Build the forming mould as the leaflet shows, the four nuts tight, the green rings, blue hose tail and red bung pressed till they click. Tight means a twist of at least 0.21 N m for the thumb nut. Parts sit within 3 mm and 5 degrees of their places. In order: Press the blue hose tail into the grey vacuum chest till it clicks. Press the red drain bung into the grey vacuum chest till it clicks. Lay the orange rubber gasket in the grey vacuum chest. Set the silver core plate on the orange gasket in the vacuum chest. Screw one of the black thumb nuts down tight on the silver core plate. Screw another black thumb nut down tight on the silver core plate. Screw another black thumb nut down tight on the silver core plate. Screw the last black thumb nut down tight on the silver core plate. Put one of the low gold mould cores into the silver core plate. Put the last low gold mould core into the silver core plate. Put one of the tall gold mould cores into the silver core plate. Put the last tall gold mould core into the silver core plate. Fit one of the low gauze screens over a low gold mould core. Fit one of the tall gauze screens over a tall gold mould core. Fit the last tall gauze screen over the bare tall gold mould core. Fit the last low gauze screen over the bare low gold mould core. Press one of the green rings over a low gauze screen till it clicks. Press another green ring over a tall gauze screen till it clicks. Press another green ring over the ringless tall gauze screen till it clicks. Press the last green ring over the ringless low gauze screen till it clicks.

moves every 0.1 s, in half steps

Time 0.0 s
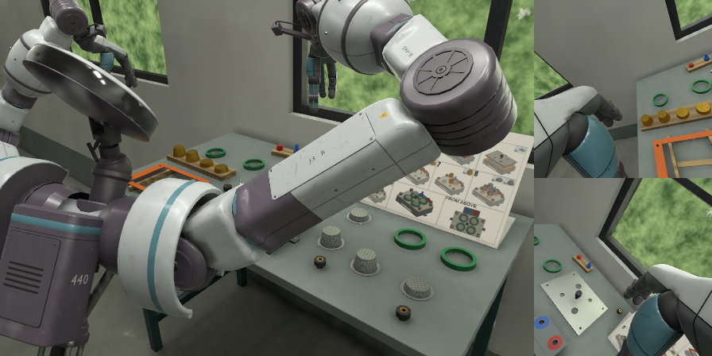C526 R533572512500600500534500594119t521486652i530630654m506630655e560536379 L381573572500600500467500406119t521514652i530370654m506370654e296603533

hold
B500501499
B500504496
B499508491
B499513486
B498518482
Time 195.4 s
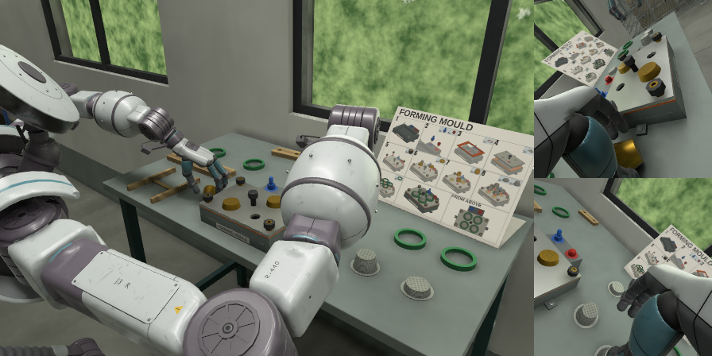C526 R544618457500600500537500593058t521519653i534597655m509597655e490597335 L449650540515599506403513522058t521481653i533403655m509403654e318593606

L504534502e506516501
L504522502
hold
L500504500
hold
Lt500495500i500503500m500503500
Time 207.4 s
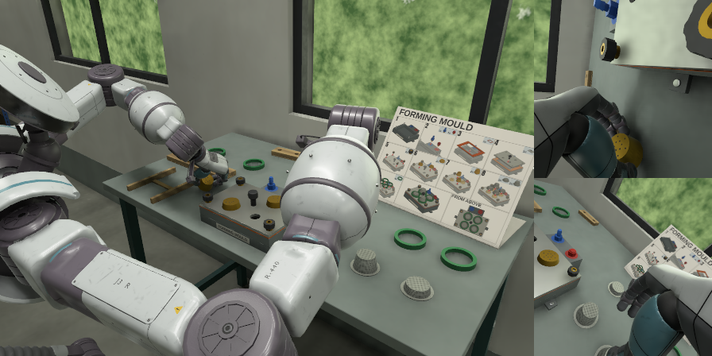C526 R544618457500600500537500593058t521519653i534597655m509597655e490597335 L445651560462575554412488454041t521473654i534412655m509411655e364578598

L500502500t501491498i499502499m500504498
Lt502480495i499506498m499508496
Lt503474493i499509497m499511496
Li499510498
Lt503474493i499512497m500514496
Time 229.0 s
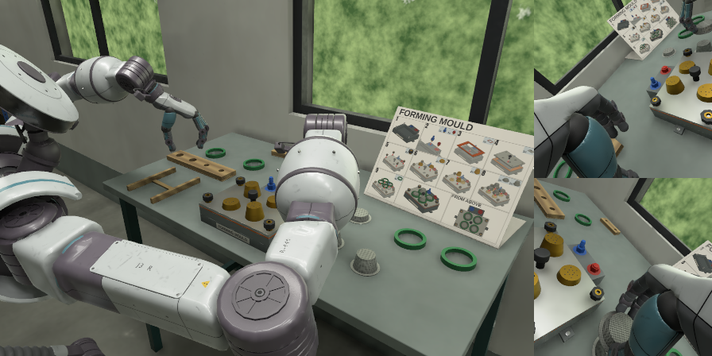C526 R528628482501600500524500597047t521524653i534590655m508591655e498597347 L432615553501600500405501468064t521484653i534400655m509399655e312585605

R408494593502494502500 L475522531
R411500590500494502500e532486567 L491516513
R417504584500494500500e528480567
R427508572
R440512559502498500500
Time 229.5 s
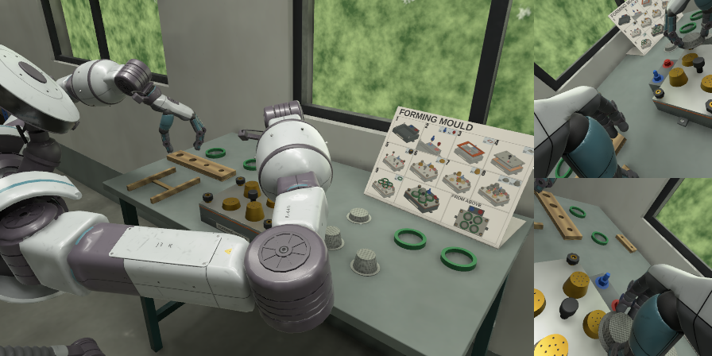C526 R507629503501600500520500598047t521524653i534590655m508591655e505594364 L430618556500600500405500468064t521484653i534400655m509399655e306588604

R460520539502498502500
R478520523
R491514509
hold
hold
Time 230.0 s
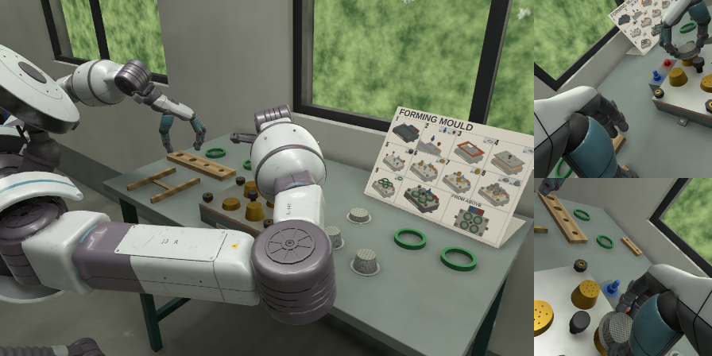C526 R503632508500600501519500598047t521524653i534590655m508591655e507595369 L430618555500600500405500468064t521484653i534400655m509399655e306588604

hold
R496512498500500498500
R494526497
R494534497500500498500
R498532498e499508492
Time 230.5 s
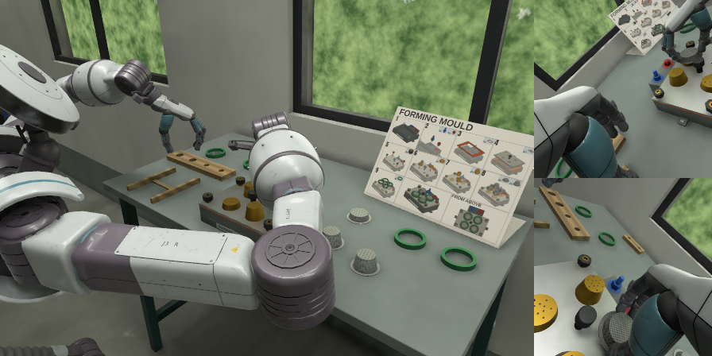C526 R502637507501600500519499598047t521524653i534590655m508591655e507597368 L430618556500600500405500468064t521484653i534400655m509399655e306588604

R498528498e500502496 Le500496500
R500520500
R500510500
hold
R500500500
hold
Rt501513498i499493499m501494499
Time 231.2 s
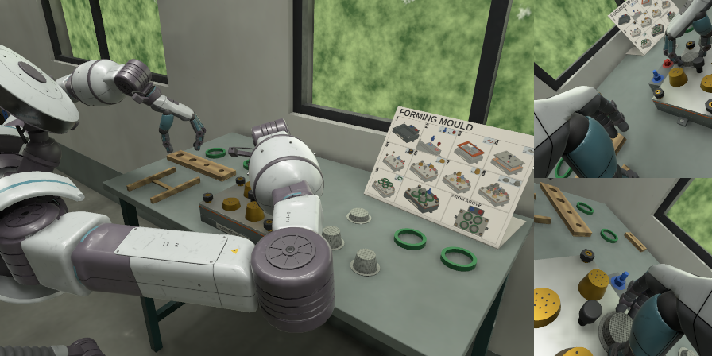C526 R502641507501600500519499598047t521523653i534590655m509591655e507597368 L430618556500600500405500468064t521484653i534400655m509399655e306588604

Rt500505500i499498500m500498500
Rt500499500i500501500m499500500
Rm500501500
Rt500499500i500501500
Ri500501500m500501500
Rt500497500i500503500m500503500
Rt500496500i500505500m500505500
Ri500503500m500503500
Rt501500500i500502500
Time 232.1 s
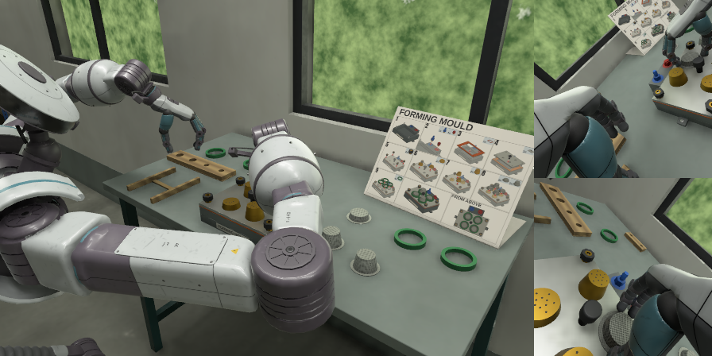C526 R502641507501600500519499598058t521518654i534596655m508597655e507598368 L430618556500600500405500468064t521484653i534400655m509399655e306588604

L502500498
Rt500502500 L517502488
Ri499500500 L537502474
L563504455
R502498500 L584504440e615474503
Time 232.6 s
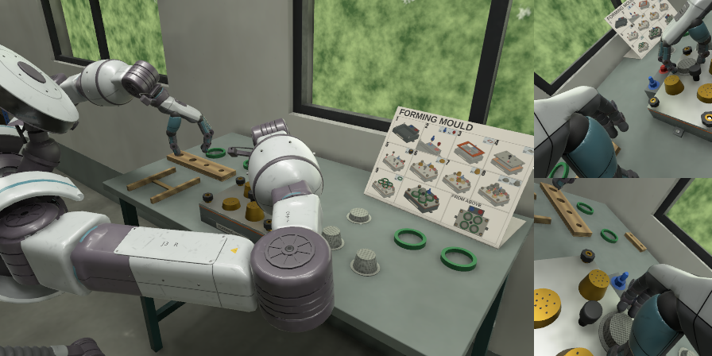C526 R502641507502600500519499598057t521520654i533596655m508597655e507597368 L439618549500600500405500468064t521484653i534400655m509399655e316586605

R502480500 L599506433e633470498
R502456498t500499500i500501500m501501500 L603506426e640472489
R507438491t500496500i500504500m501503500 L603506426500500500500e641478481
R518438478 L603510426e638484473
R543438453 L605508426e635488465
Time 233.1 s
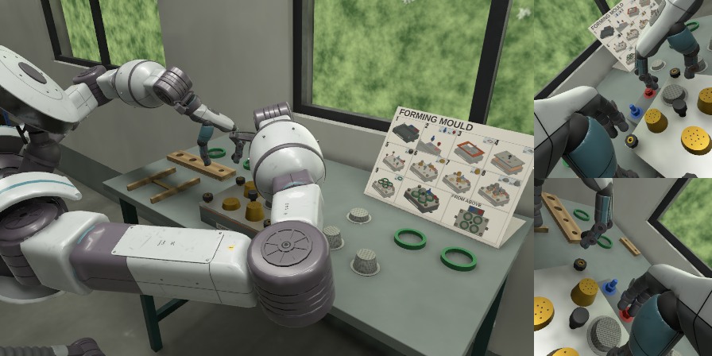C526 R504628504502600501519499598063t521517654i533600655m509600655e506594367 L465620531499600500405499467064t521484653i534400655m509399655e351580602

R564446427 L604510424e630488458
R579452411 L604512424e622488452
R584460404 L604512424e619494447
R586468404498500502500 L605514428e611500446
R586472404 L605514430e608500438
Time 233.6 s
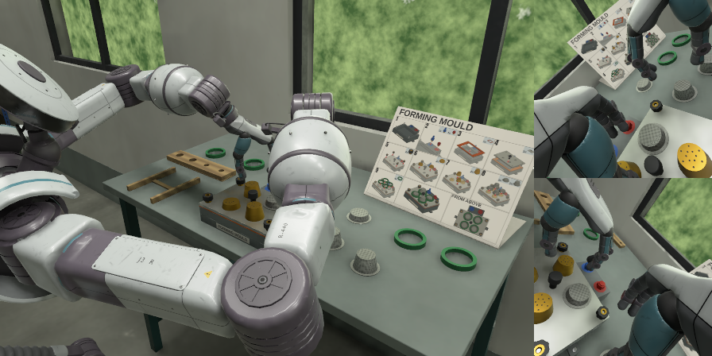C526 R525617481501600501519499598064t521516654i533600655m509600655e499594350 L492623512499600500405499468064t521484653i534400655m509399655e383577589

R586480404 L603518428e601502435
R588482402 L603520428e599506429
R588486402 L603522428e596510423
R584492404 L603526428e590514422
R575500415 L601530431e584520422
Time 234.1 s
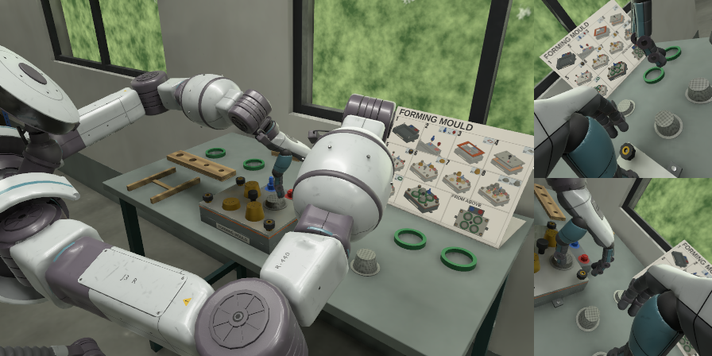C526 R547614456500600500519499598064t521516654i533600655m509600655e493597339 L518629493499600500405499468064t521484653i534400655m509399655e409579570

R565508431 L595534433e574518421
R543518453498500500500 L580540445500500498500
R525522473 L566542457
R509516489 L542540475
L521534490
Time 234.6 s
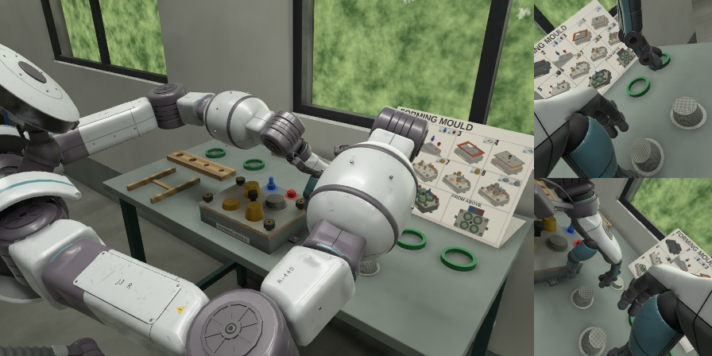C526 R555618447500600500519500598064t521516654i533600655m509600655e491598335 L535638482499600500405499468064t521484653i534400655m509399655e425585553

L506518499
R498498502 L500508500
L500500500
hold
hold
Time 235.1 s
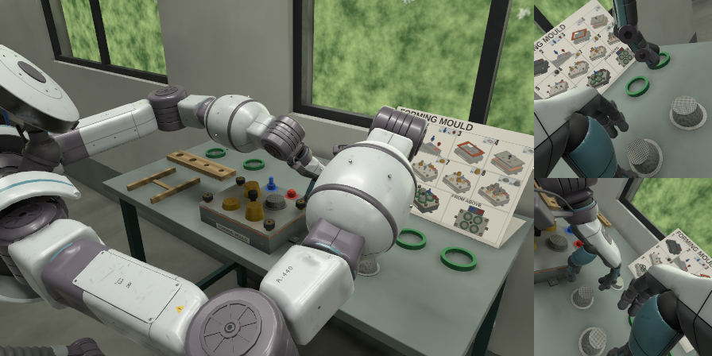C526 R555618447500600500519500598064t521516654i533600655m509600655e491598335 L536640481500600500405500468064t521484653i534400655m509399655e425586553

hold
L504514498
L509528493e507508491
L513538489
L515534488
L509536493
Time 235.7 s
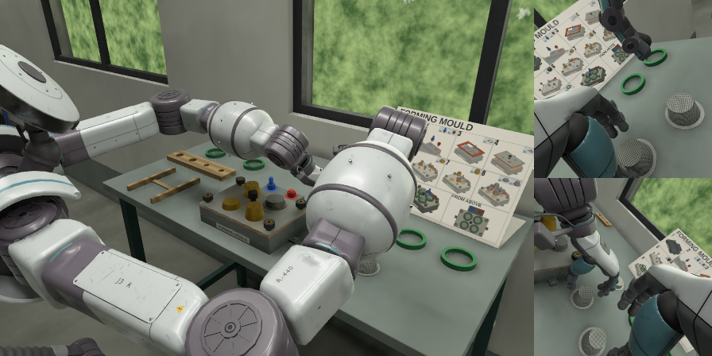C526 R555618447500600500519500598064t521516654i533600655m509600655e491598335 L538646480499600500405500468064t521484653i534400655m509399655e427589551

L504536498
L498532500
L498524500
hold
L500506500
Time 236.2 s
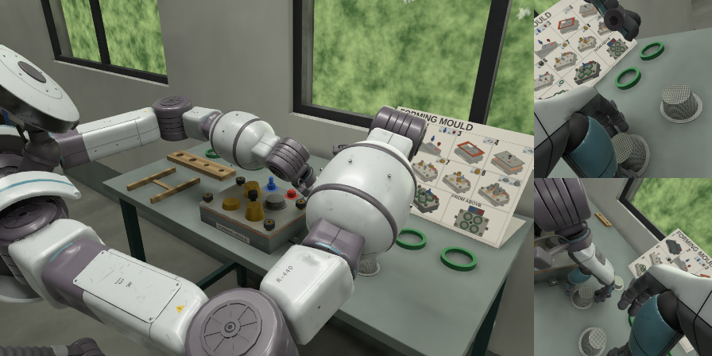C526 R555618448500600500519500598064t521516654i533600655m509600655e491598335 L538653479500600500405500468064t521484653i534400655m509399655e428594551

hold
Lt501494500i500504500m500504500
Lt501491500i500507500m500507500
Lt500488500i500510500m500510500
Lt500489500i500511500m500511500
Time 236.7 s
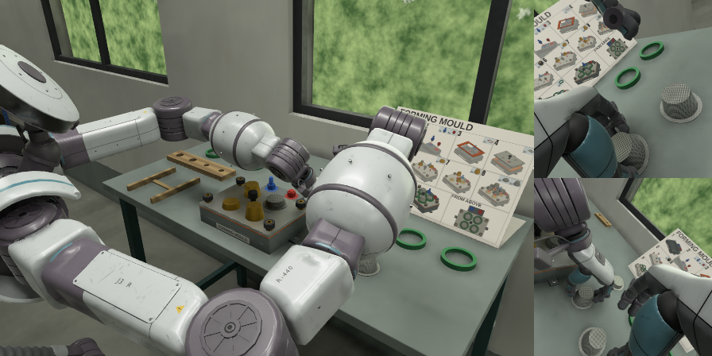C526 R555618447500600500519500598064t521516654i533600655m509600655e491598335 L538653479500600500405500468050t522476653i534406655m509406655e428594551

Lt500502500i500503500m500511500
Lt501498499i499503499m500501499
L500500500t501489498i499504499m500501498
Lt501481497i499506499m500502498
Lt501482497i499507499m500505498
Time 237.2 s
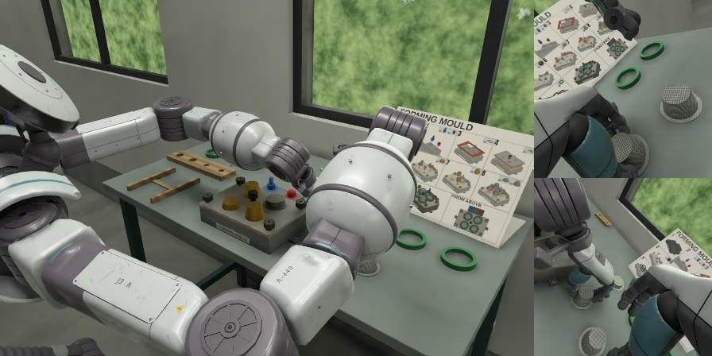C526 R555618447500600500519500598064t521516654i533600655m509600655e491598335 L538653479500600500405500468046t521476653i534409655m509409654e428594551

Lt501482497i499510498m500508498
hold
hold
L500480500e498486500
L498458502e494472503
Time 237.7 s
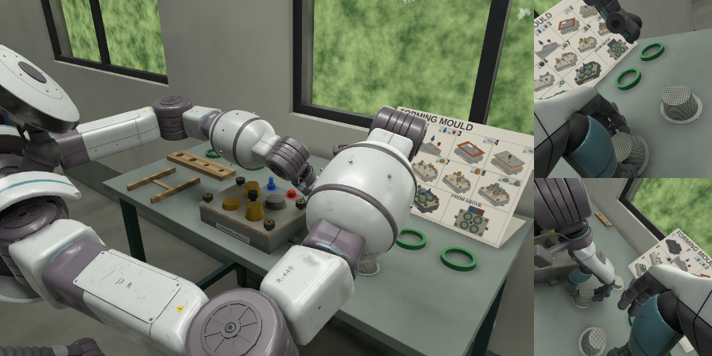C526 R555618448500600500519500598064t521516654i533600655m509600655e491598335 L538651479500600500405500468045t521475653i534409655m509410654e428593551

L491428509e487456509
L478410519e478452521
Re500500500 L456402535e462448540
L437410551e448452560
L423424565e433458572
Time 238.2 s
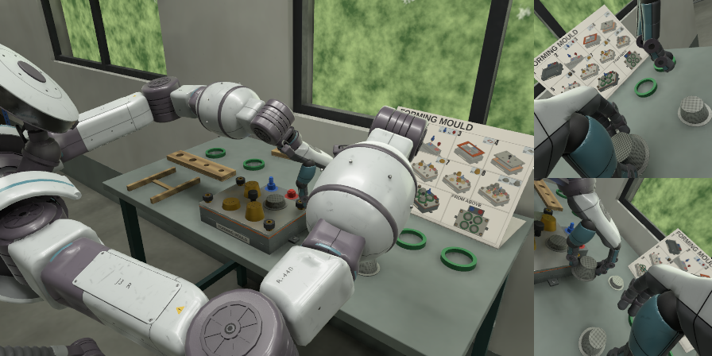C526 R555618447500600500519500598064t521516654i533600655m509600655e491598335 L528629488501600500405501468045t521475653i534409655m509410654e420581558

L415434570e426468577
L408448575e418476579
L406458577e410480580
L402470579e408488577
L402480579e403492573
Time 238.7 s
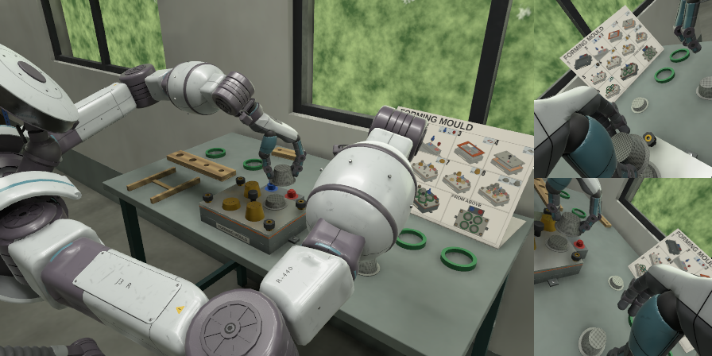C526 R555618447500600500519500598064t521516654i533600655m509600655e491598335 L504618506501600500405501468045t521475653i534409655m509410654e399575578

L404496579e403504569
L411508572e404510563
L426526558
L446538542
L471538525
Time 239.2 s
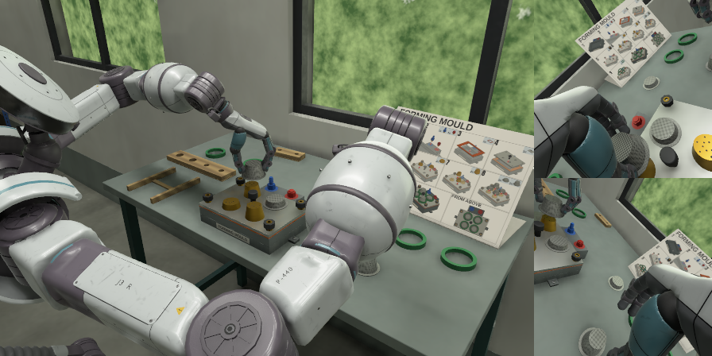C526 R555618448500600500519500598064t521516654i533600655m509600655e491599336 L486622522500600500405500468045t521475653i534409655m509410654e377579593

L487534511
L496520502
Lt503482497
hold
hold
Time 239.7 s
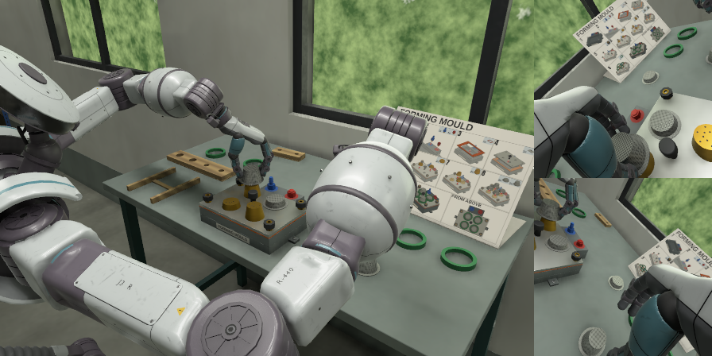C526 R555618447500600500519500598064t521516654i533600655m509600655e491599336 L485626522500600500405500468045t522475653i534409655m509410654e375581594

L500514500
L500528500
L498536500e496514504
L500536502500500498500e496514504
L500534500
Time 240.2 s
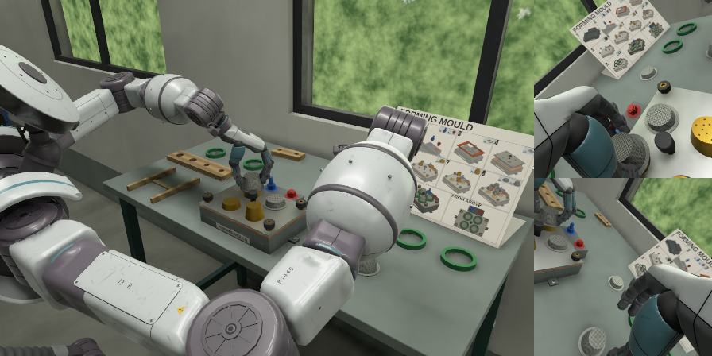C526 R555618447500600500519500598064t521516654i533600655m509600655e491598336 L485633522500600500405500468045t522475653i534409655m509410654e375584595

L500534498
L500526500
L500522500
hold
L500502500
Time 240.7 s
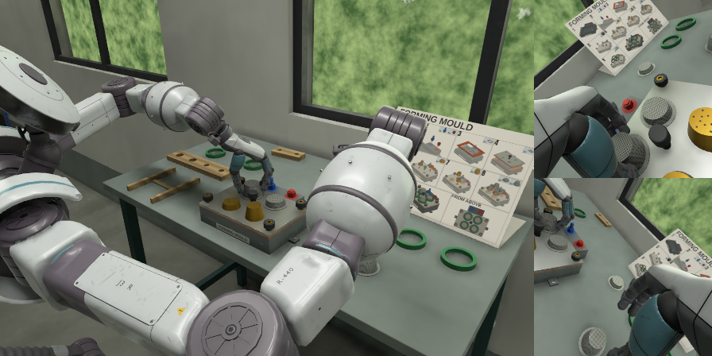C526 R555618448500600500519500598064t521516654i533600655m509600655e491599336 L485638522500600500405500468045t522475653i534409655m509410654e375588596

hold
L500502500
hold
Lt501483496
R500510502500504500500e497496494 Lt500491498i500505499m500504499
R502526502500508500500e493500491 Lt500500501i500501500m500501500
R502546504502518500500e488506483 Lt500501500i500499500m500499500
R505568506502532500500e486514479
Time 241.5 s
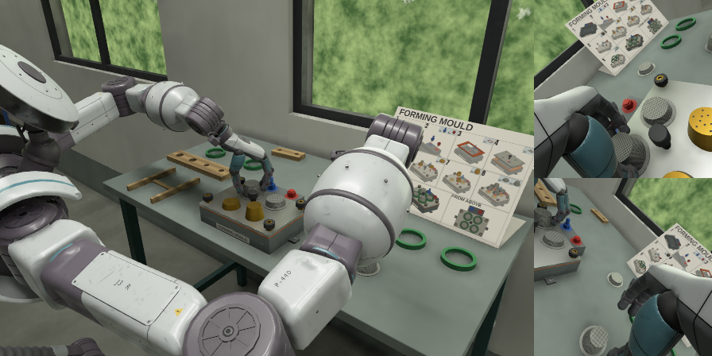C526 R555623448500600500525500597064t521516654i533600655m509600655e490599334 L485638522500600500405500468048t522477654i534408655m509409654e375587596

R505576508500538500500e486512479 Lt501500500i500499500m500499500
R505574508500536500500 Li500499500m500498500
R503558508502528500500 L500488500t500503500i500496500m500495500
R502544504502518500500 L500466500t500504500m500496500
R500526502500510498500 L498442500t500503500m500498500
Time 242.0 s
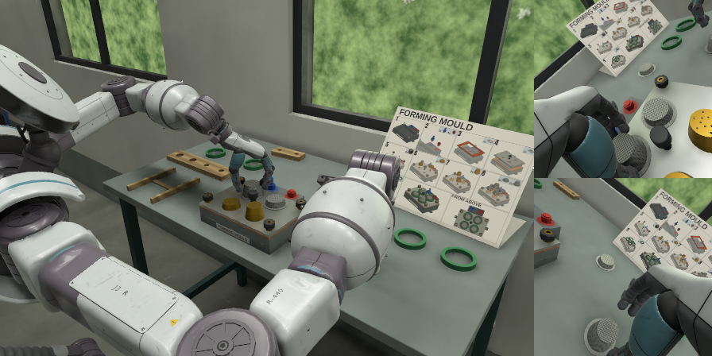C526 R556639450499600500550500587064t521516654i533600655m509600655e487602330 L485635522500600500405500468055t522480653i534404655m509404654e375586595

R500512500500504498500 L494426503t500501500e491458495
L475424515t500502500i500498500m500497500e468458505
L445434534t500503500i499496500m500496500e438470519
L415448554m500496500e407486530
L398456563i500498500e381494537
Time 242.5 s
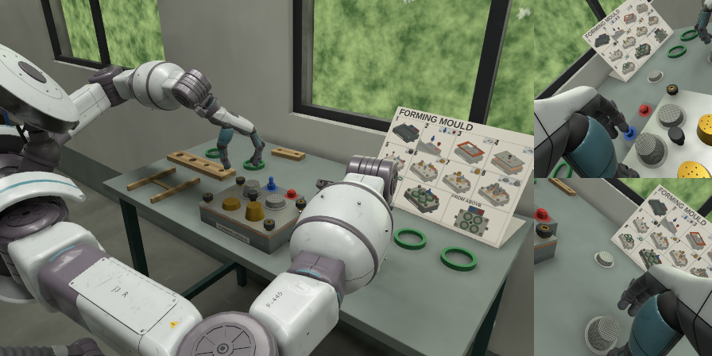C526 R557641450500600500552500586064t521516654i533600655m509600655e487602330 L475619528501600500405501468062t522483654i533400655m509401654e363579598

L389468569e369502535
L387474571e362510529
L385484571e360516521
L385492571e355522514
L393502566500500502500e362524505
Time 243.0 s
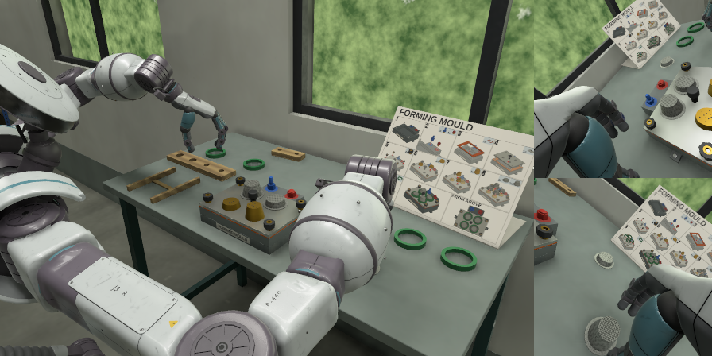C526 R556640450500600500551500586064t521516654i533600655m509600655e487602330 L446613546501600500405501468063t522484654i534400655m509400654e328581605

L404514559
L428520542
L457528527
L481524512
hold
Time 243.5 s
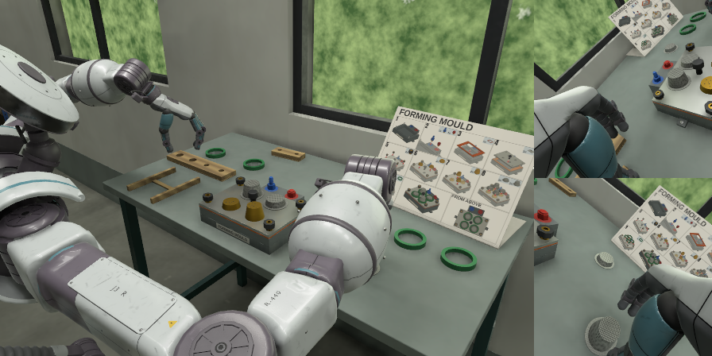C526 R556641450500600500551500586064t521516654i533600655m509600655e487602330 L430618555501600500405500468064t522484654i534400655m509400654e306589604

hold
hold
L500500502
R498508504
R499522510
